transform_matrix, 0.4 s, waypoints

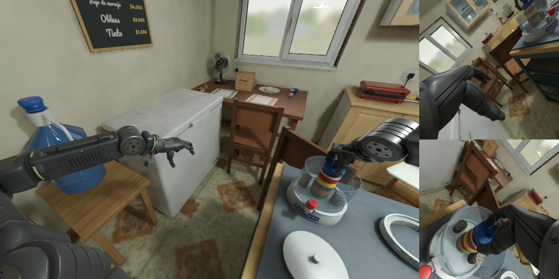R 632 -123 195, -1 -1 -100, 99 16 -1, 46, tips 11 9 105, 20 67 106, 5 69 105, -8 33 53, -17 33 48. L 458 351 158, 28 -12 -95, -87 39 -30, 72, tips 12 3 104, 20 -81 105, 5 -82 105, -9 -34 55, -18 -33 50. Base. Head 30 35. Camera 130 45 558, 71 40 -58, 50 -87 0
right matrix: -0.164 0.986 -0.014 0.632 0.986 0.164 -0.008 -0.123 -0.005 -0.015 -1.000 0.195; gripper: 0.046; thumb: 0.011 0.009 0.105; index: 0.020 0.067 0.106; middle: 0.005 0.069 0.105; ring: -0.008 0.033 0.053; little: -0.017 0.033 0.048
left matrix: -0.407 -0.870 0.278 0.458 -0.913 0.388 -0.125 0.351 0.001 -0.304 -0.953 0.158; gripper: 0.072; thumb: 0.012 0.003 0.104; index: 0.020 -0.081 0.105; middle: 0.005 -0.082 0.105; ring: -0.009 -0.034 0.055; little: -0.018 -0.033 0.050
base: 0.000 0.000 0.000
head: 0.520 0.618

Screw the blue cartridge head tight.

right matrix: 0.715 0.699 -0.004 0.633 0.699 -0.715 -0.011 -0.124 -0.010 0.005 -1.000 0.194; gripper: 0.031; thumb: 0.014 0.030 0.102; index: 0.019 0.054 0.104; middle: 0.005 0.055 0.102; ring: -0.008 0.033 0.050; little: -0.017 0.033 0.046
left matrix: -0.407 -0.870 0.279 0.457 -0.913 0.388 -0.125 0.351 0.000 -0.305 -0.952 0.159
head: 0.519 0.619
